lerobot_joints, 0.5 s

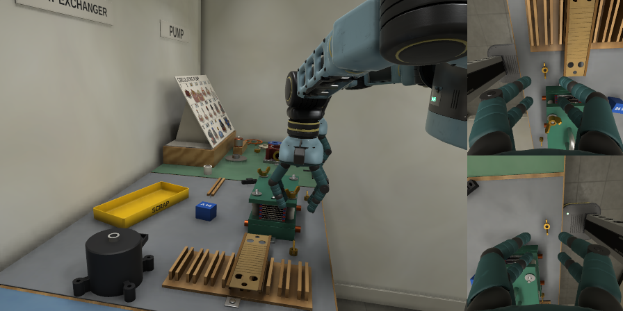R joints 78 61 -88 128 -100 86 69, 373 -197 118, 1 0 -100, -100 5 -1, 41, tips 18 -29 131, 19 28 131, -19 29 131, -19 -28 131. L joints 103 39 -114 115 -87 71 70, 404 116 118, 0 0 -100, 100 -7 0, 41, tips 19 28 131, 19 -28 131, -19 -27 131, -19 28 131. Torso joints 789. Base. Camera 420 773 374, 17 -95 -25, -98 -18 3
{"right_j1.pos": 77.7, "right_j2.pos": 61.4, "right_j3.pos": -88.0, "right_j4.pos": 127.5, "right_j5.pos": -100.4, "right_j6.pos": 86.4, "right_j7.pos": 69.0, "right_grip.pos": 36, "right_thumb_x.pos": 18.2, "right_thumb_y.pos": -28.9, "right_thumb_z.pos": 130.7, "right_index_x.pos": 18.6, "right_index_y.pos": 27.9, "right_index_z.pos": 130.8, "right_middle_x.pos": -18.6, "right_middle_y.pos": 28.7, "right_middle_z.pos": 130.8, "right_ring_x.pos": -18.6, "right_ring_y.pos": -28.1, "right_ring_z.pos": 131.2, "left_j1.pos": 103.3, "left_j2.pos": 38.5, "left_j3.pos": -114.5, "left_j4.pos": 115.4, "left_j5.pos": -87.1, "left_j6.pos": 71.0, "left_j7.pos": 70.2, "left_grip.pos": 36, "left_thumb_x.pos": 18.6, "left_thumb_y.pos": 28.3, "left_thumb_z.pos": 131.1, "left_index_x.pos": 18.6, "left_index_y.pos": -28.5, "left_index_z.pos": 130.9, "left_middle_x.pos": -18.6, "left_middle_y.pos": -27.4, "left_middle_z.pos": 130.6, "left_ring_x.pos": -18.6, "left_ring_y.pos": 28.5, "left_ring_z.pos": 131.1, "t1.pos": 789.0, "forward.pos": 0.0, "left.pos": 0.0, "turn_left.pos": 0.0}

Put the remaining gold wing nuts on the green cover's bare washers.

{"right_j1.pos": 70.8, "right_j2.pos": 60.2, "right_j3.pos": -92.9, "right_j4.pos": 124.3, "right_j5.pos": -109.4, "right_j6.pos": 79.6, "right_j7.pos": 66.9, "right_grip.pos": 37, "right_thumb_x.pos": 18.2, "right_thumb_y.pos": -28.9, "right_thumb_z.pos": 130.7, "right_index_x.pos": 18.6, "right_index_y.pos": 29.0, "right_index_z.pos": 130.7, "right_middle_x.pos": -18.6, "right_middle_y.pos": 28.3, "right_middle_z.pos": 130.7, "right_ring_x.pos": -18.6, "right_ring_y.pos": -27.8, "right_ring_z.pos": 131.3, "left_j1.pos": 97.2, "left_j2.pos": 36.3, "left_j3.pos": -120.0, "left_j4.pos": 112.3, "left_j5.pos": -94.6, "left_j6.pos": 63.8, "left_j7.pos": 74.8, "left_grip.pos": 36, "left_thumb_x.pos": 18.6, "left_thumb_y.pos": 27.9, "left_thumb_z.pos": 131.1, "left_index_x.pos": 18.6, "left_index_y.pos": -28.1, "left_index_z.pos": 130.8, "left_middle_x.pos": -18.6, "left_middle_y.pos": -27.8, "left_middle_z.pos": 130.6, "left_ring_x.pos": -18.6, "left_ring_y.pos": 27.9, "left_ring_z.pos": 131.1, "t1.pos": 789.0, "forward.pos": -0.1, "left.pos": 0.1, "turn_left.pos": 0.0}
